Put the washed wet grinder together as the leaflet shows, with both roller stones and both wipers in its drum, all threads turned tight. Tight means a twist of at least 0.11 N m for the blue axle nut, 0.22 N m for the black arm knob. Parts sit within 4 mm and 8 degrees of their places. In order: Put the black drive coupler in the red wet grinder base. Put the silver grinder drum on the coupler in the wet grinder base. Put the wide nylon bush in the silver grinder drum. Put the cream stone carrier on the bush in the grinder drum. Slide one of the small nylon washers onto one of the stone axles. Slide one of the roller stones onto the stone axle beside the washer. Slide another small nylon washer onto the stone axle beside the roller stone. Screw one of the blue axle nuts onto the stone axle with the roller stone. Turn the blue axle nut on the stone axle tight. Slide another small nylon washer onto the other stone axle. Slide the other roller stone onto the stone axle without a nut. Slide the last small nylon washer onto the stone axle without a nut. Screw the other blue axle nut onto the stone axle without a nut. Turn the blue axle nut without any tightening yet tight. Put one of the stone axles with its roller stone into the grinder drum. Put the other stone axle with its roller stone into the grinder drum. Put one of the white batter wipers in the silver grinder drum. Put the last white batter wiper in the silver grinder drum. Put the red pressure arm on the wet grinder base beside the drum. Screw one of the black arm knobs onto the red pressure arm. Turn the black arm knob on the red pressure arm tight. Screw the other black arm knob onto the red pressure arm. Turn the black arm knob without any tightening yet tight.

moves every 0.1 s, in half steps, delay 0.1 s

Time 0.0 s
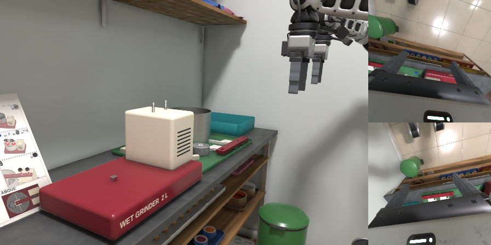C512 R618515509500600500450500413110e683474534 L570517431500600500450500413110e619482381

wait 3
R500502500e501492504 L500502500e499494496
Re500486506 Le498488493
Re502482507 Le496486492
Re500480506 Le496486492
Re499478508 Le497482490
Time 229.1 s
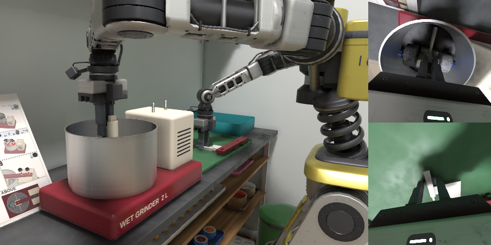C512 R521588537500600500553500585032e584499548 L452545418500600500552500586011e481482352

R500500500501500498468
hold
R500500500500500500500
hold
hold
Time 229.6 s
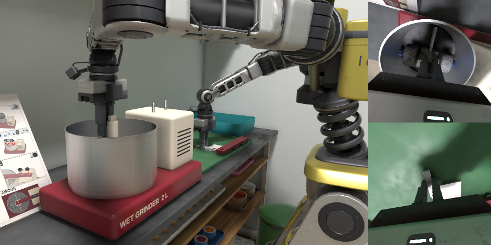C512 R521588537500600500553500585013e584499548 L452545418500600500552500586011e481482352

hold
R500478500e503484503 L500500500500500500514
R499454497499496502500e508472507 L500496500
R494436481495484507500 L500476500
R488430460490470511500 L500452500
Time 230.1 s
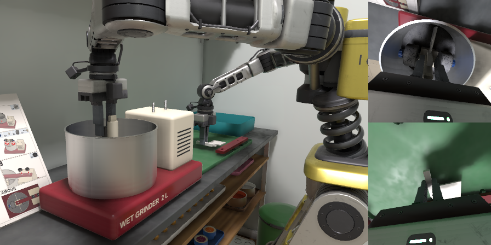C512 R521581537499600500550501586013e585496548 L452544418500600500552500586025e481482352

R484428444485456518500 L505430504501500498500
R480432430483444524500 L512424513504500495500
R479434425485440526500 L537440540514500490500
R480432423484440528500 L561462568522500486511
R480432423485440531500 L578472586529500483500
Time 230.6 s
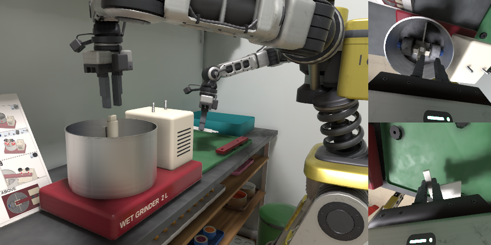C512 R516562519483597482504519598013e591490551 L458527424505600508552491585025e482477353

R480430423486442533500 L588474594533500478500
R480430423488444536500 L591474597536500476500e493500521
R480430423489444537500e498494499 L591472599535500478500
R480430423493444540500e496490501 L591474599535500478500
R480432423492446542500 L591478597535500478500
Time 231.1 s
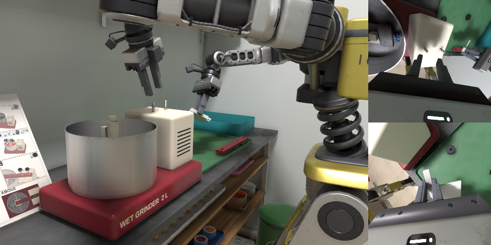C512 R511543498469586458446520582013e594489551 L481520450523590537547456577036e479477358

R484438431493452538500 L585484591534500480500
R487440440494458536500 L577484584532500481500
R490458454495468528500 L559492563522500484500
R492472470496480518500 L538496543516500491500
R495486483497490508500 L520500522
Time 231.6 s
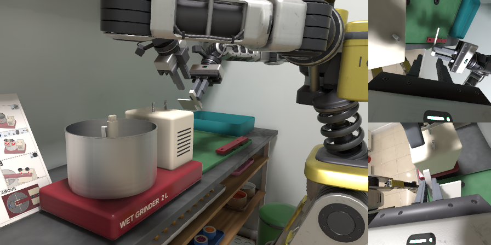C512 R508528482464572441416502554013e591489551 L500516471536573558538432562036e477483367

L506500506
hold
R499500502500500500500 L497500501501500498500
hold
hold
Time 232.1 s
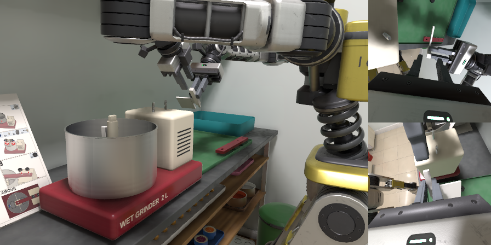C512 R507527481464571439414500551013e590490550 L502516473537571560537429561036e476484368

L506512508500498500500
L511524517
L514530520499498497500
L514528522
L512526519
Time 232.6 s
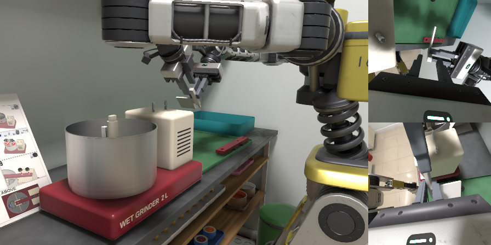C512 R507527481464571439414501551013e590490550 L504521477537571560535429561036e476485371

L511520517
L507512509
L503504503
L500500500
L500498500500500500464
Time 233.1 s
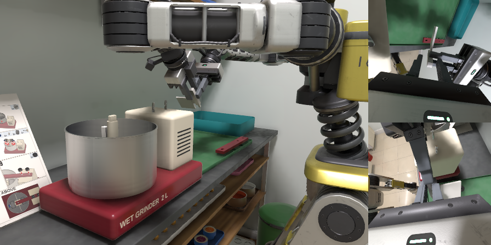C512 R507527481464571439414500551013e590490550 L506525480537571560535429561036e475487375

hold
L500500500
hold
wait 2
R502500501500500500516
hold
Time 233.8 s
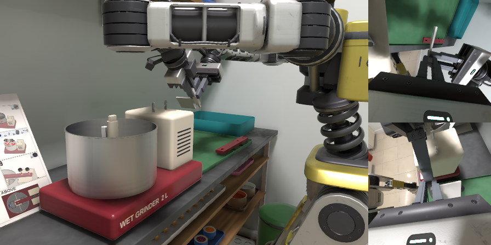C512 R507527481464571439414500551013e590490550 L506524480537570560535429561011e475487375

hold
hold
R504490508
R514472522
R527470539503500499500 L498496495501506504500
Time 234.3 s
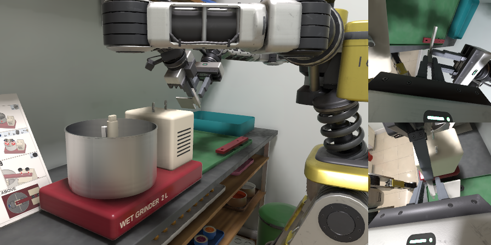C512 R508526482464571439414501551029e590489551 L506525480537571560535429561011e475487375

R537484553508500496500 L492492487502518511500
R549512568516500491500 L483484475505532521500
R558546582524500485500 L477478462508546530500
R566568591530502481513e554492502 L473474455508556537500
R569574594533502480500 L472474452508560539500
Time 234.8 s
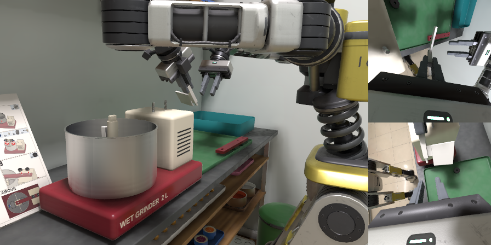C512 R521529500470581450415500552030e603487552 L502521473539575553563436545011e476486373

R571572594533500480500 L472474452510560539500
R574572593531500479500 L470474452510560539500
R571572594531502479500 L468474451508560539500
R571572594533502480500 L468476451508562537500
R568568591533502480500 L467478448509564535500e505482480
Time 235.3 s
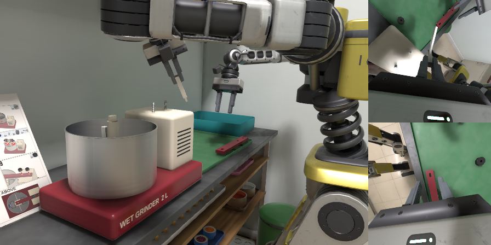C512 R540549526486596477415500553042e617487552 L494514460535586538593464494011e476482369

R563562586530502481500 L467478448507564534500
R554550571524500485500 L467480448508564532500
R539536552518500489500 L465484448507566530500
R524520529511500493500 L463486447505566529500
R509508511 L463486447503568528500
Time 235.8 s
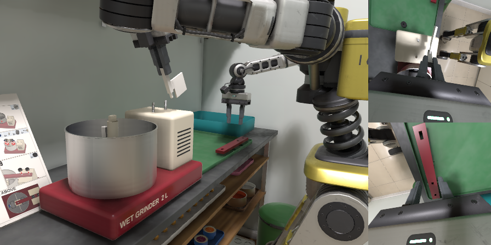C512 R554562545499600499416500554042e624489550 L485508445527593525578494438011e478479363

L466488446503568527500
L464492445502568524500
L462494445500570523500
L462496445497570520500
L464496445495568520500e510484476
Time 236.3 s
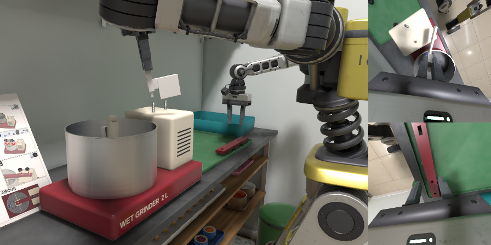C512 R554563546500600500416500554042e624489550 L475506430516598513525508403011e479479358

L464498445496566518500e514476471
Re497494501 L468500451497560516500e514482471
L471502460495548513500e512486477
L477504469496540511500
L480508472497538509500
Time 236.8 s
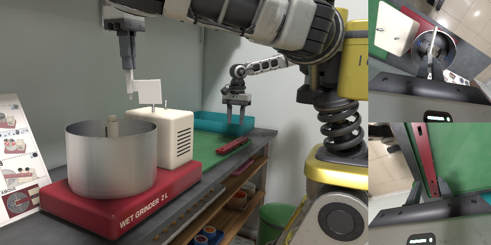C512 R554563546500600500416500554042e624489550 L466506417506600503471504404011e483475351

L481526474497532508500
L486548478497524508500
L492566487498516506500
L496576494499508502500
L498580499
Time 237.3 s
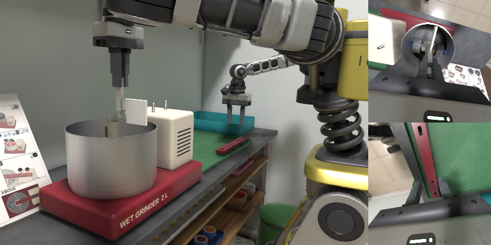C512 R554563546500600500416500554042e624489550 L463517412500600500449499414011e485479346

L500580500
L500570500
L500556500
L500536500
L500516500
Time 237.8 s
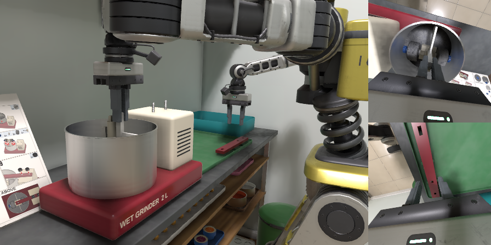C512 R554563546500600500416500554042e624489550 L463536412500600500449500414011e486485344

hold
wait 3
L499508502
L497518503500502500500
L497520503e497496503
L499516502e499496502
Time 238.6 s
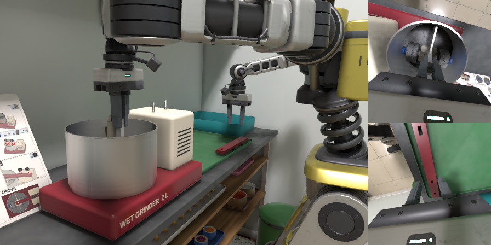C512 R554563546500600500416500554042e624489550 L462539412500600500448500414011e486486344

L500512500
L500514500
L500518500
L500520500500498500500
L500512500
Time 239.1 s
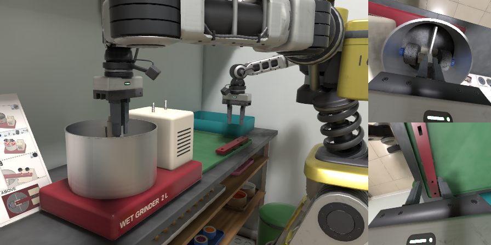C512 R554563546500600500416500554042e624489550 L462543412500600500448500415011e486486344

hold
hold
R500518500
R498538499
R498556499
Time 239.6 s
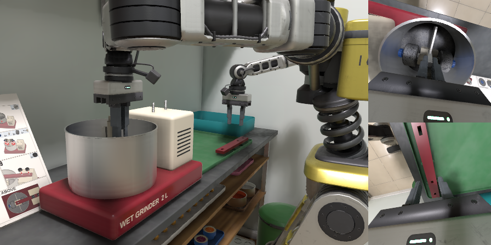C512 R554564546500600500416500554042e623489550 L462545412500600500449500414011e486487344

R500564500
R500566500
R500560500
R500548500
R500534500
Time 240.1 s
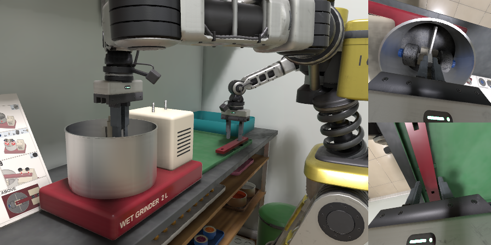C512 R554580546500600500416500554042e619494551 L462545412500600500449500414011e486487344

R500518500
R500506500
hold
R500500500500502500460
R500500500500502500460
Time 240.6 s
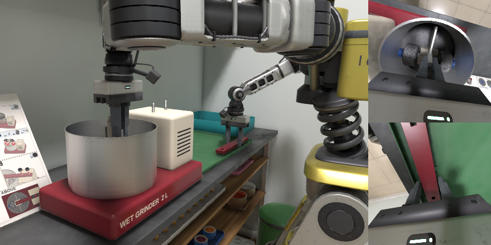C512 R554585546500600500416500554042e617496551 L462545412500600500449500414011e486487344

R500500500500500500465
hold
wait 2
R499474497 L500500500500500500514
R494448492500502500500 L500496500
R483426471500506500500 L501476498
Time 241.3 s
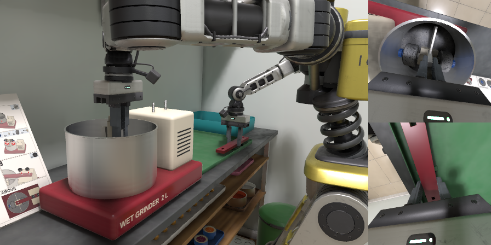C512 R554583545500600500416500554035e618495551 L462545412500600500449500414024e486487344

R469416443500510500500 L500454500
R462410427500512500500e468478506 L500438500500498500500
R457412422500512500500 L500432500500492500500
R456412419500512500500 L498446499500474500500
R457414417499514497500 L496470499500458500500
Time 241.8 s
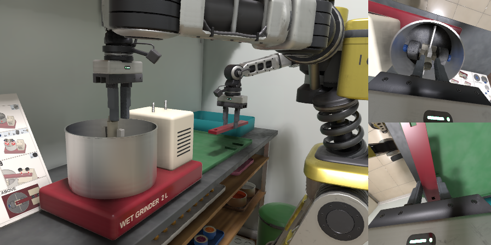C512 R546561530500600500421499561035e613490552 L462532412499600500451500413025e486483344

R456412419498514499500 L496484499502442501500
R456412419500514500500 L495490496504432501500
R457414417500512500500e413460489 L495492496504430501500e504502495
R455416417500512500500e407452481 L495494496502430501500e506496496
R452424413500514500500 L495496496503428499500
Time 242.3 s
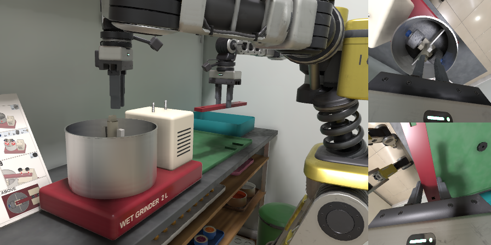C512 R534537508500600501429500571035e592483551 L461527411498600501503501400025e486482343

R450438406498514499500 L495494496504428501500
R449456404498514499500 L495494496504428501500
R451474409499512502500 L495494496503428499500
R463488430499508502500 L494492498503428499500
R474496453499506502500 L496492499504430501500
